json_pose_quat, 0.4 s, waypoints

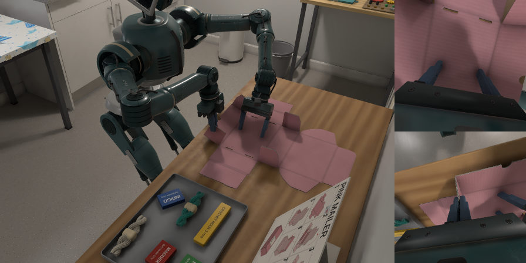R 383 -125 878, 16 -1 -99, -1 100 -1, 3. L 482 2 818, 1 -38 -93, -100 -2 0, 81. Base. Camera 872 -1025 1682, -41 66 -63, 85 53 0
{"right": {"position": [0.383, -0.125, 0.878], "rotation": [0.080, -0.005, 0.997, -0.006], "gripper": 0.003}, "left": {"position": [0.482, 0.002, 0.818], "rotation": [0.134, 0.699, -0.688, 0.138], "gripper": 0.081}, "base": [0.000, 0.000, 0.000]}

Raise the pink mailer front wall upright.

{"right": {"position": [0.432, -0.123, 0.879], "rotation": [0.009, -0.001, 1.000, -0.003]}, "left": {"position": [0.479, 0.002, 0.808], "rotation": [0.134, 0.697, -0.692, 0.134], "gripper": 0.082}}
